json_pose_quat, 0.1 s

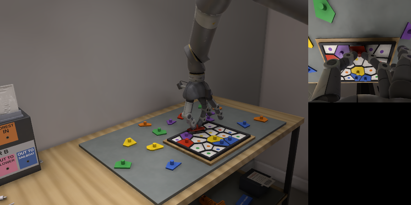R 596 -77 65, 0 0 -100, -28 -96 0, 9, tips 0 -18 176, 30 111 168, 0 15 179, -30 111 167. Base. Camera 136 787 487, 58 -75 -32, -80 -60 -4
{"arm": {"position": [0.596, -0.077, 0.065], "rotation": [0.000, 0.990, -0.139, -0.002], "gripper": 0.009, "thumb": [0.000, -0.018, 0.176], "index": [0.030, 0.111, 0.168], "middle": [0.000, 0.015, 0.179], "ring": [-0.030, 0.111, 0.167]}, "base": [0.000, 0.000, 0.000]}

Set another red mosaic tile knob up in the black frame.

{"arm": {"position": [0.596, -0.076, 0.063], "rotation": [-0.001, 0.990, -0.142, -0.002], "gripper": 0.000, "thumb": [0.000, -0.014, 0.175], "middle": [0.000, 0.009, 0.177], "ring": [-0.030, 0.112, 0.167]}}
